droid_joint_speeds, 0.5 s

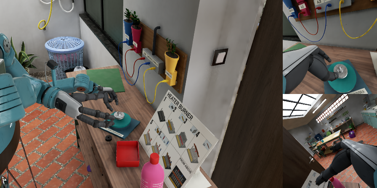R joints 124 20 -115 132 -141 112 29, 507 -108 449, 92 30 -25, 31 -95 -3, 96, tips 15 -12 123, 21 106 124, 4 106 125. L joints 9 24 -4 111 -5 -75 86, 514 359 120, 45 -22 -87, -43 -90 0, 28, tips 15 -17 124, 15 -77 125, 6 -44 74. Torso joints 327. Base. Camera 559 -697 877, 7 84 -54, 100 -6 5

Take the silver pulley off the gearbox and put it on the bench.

[0.00, 0.00, 0.00, 0.00, 0.00, 0.00, 0.00, 0.00, 0.000, 0.000, 0.000, 0.000, 0.000, 0.000, 0.000, 0.000, 0.000, 0.12, -0.07, -0.11, -0.25, -0.09, 0.13, 0.06, 0.71, 0.000, 0.000, 0.000, 0.000, 0.000, 0.000, 0.000, 0.000, 0.000, 0.000, 0.000, 0.000, 0.000]
